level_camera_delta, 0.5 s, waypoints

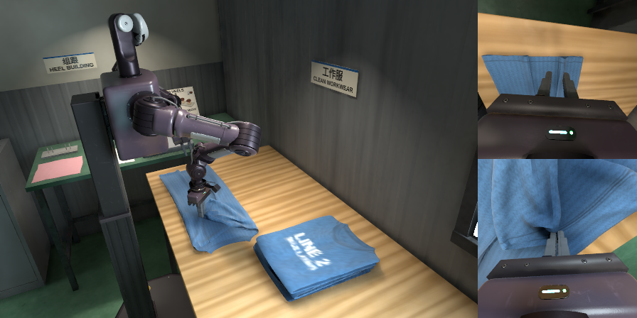R -206 806 1149, 0 100 0, -38 0 -92, 3. L -314 730 1608, 16 98 7, 91 -17 39, 22. Base. Camera 842, -3 44 90, 100 6 0

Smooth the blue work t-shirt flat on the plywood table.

R501471508499500499498 L500500500 B500500500
